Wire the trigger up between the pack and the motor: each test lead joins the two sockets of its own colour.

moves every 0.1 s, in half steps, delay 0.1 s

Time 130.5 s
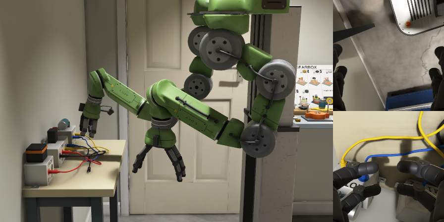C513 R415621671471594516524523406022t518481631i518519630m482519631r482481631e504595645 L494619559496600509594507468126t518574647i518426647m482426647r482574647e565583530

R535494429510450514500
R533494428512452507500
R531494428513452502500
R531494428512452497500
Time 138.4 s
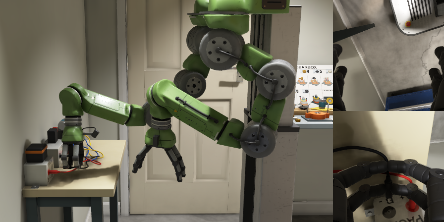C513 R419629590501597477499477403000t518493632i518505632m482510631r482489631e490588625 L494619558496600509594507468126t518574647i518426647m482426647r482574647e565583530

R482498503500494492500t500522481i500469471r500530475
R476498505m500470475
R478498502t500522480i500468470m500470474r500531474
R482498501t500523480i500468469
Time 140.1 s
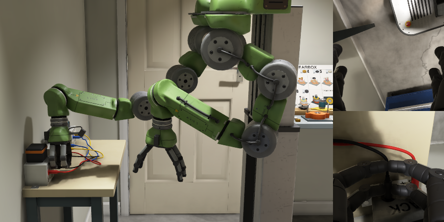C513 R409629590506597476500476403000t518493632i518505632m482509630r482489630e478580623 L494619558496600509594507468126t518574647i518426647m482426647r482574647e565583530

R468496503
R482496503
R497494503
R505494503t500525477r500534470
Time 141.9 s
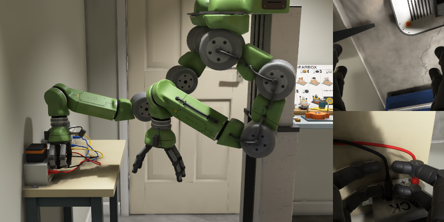C513 R409629590505597477500477403016t519483630i518514630m482516630r482484630e479581623 L494619558496600509594507468126t518574647i518426647m482426647r482574647e565583530

R512468505499500504500t500500501i500501500r500499500
R535450498499502519500t500495500i500506500m500505500r500495500
R563436486501504533500t500491500i500509500m500508500r500492500
R588432472499504540500
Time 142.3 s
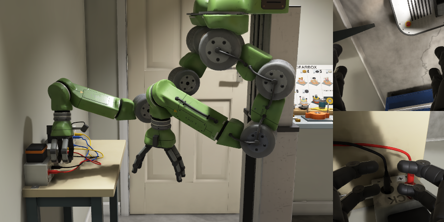C513 R411623590499597476501476403025t519479631i518520631m482520631r482480631e484583624 L493619558496600509594507468126t518574647i518426647m482426647r482574647e565583530

R601436460497504538500t500496500
R601446453497504532500m500502500r500498500
R590460452497502524500
R570482456495502518500
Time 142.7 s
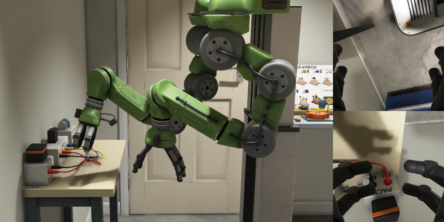C513 R430609583471593476505476403040t519472631i518528631m482527631r482473631e507594624 L494619558496600509594507468126t518574647i518426647m482426647r482574647e565583530

R549496462496502516500
R527502477
hold
hold
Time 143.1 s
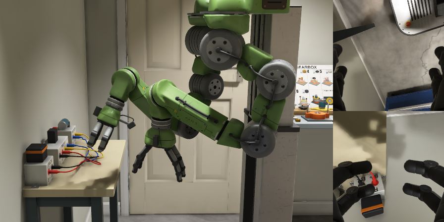C513 R441607575460588474506475403040t519472631i518528631m482528631r482472631e517598625 L494619558496600509594507468126t518574647i518426647m482426647r482574647e565583530

hold
hold
hold
hold
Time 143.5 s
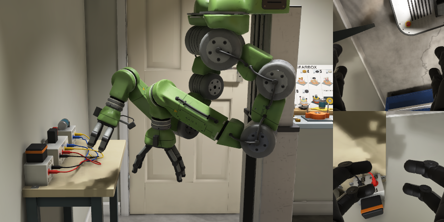C513 R441607575461588474506474404040t519472631i518528631m482528631r482472631e517598625 L494619558496600509594507468126t518574647i518426647m482426647r482574647e565583530

hold
hold
hold
hold
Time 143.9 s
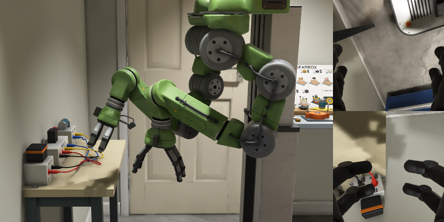C513 R441607575461588474506474404040t519472631i518528631m482528631r482472631e517598625 L494619558496600509594507468126t518574647i518426647m482426647r482574647e565583530

hold
hold
hold
hold
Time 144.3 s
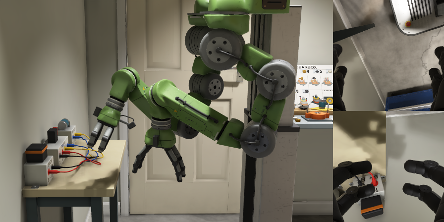C513 R441607575461588474506474404040t519472631i518528631m482528631r482472631e517598625 L494619558496600509594507468126t518574647i518426647m482426647r482574647e565583530

done
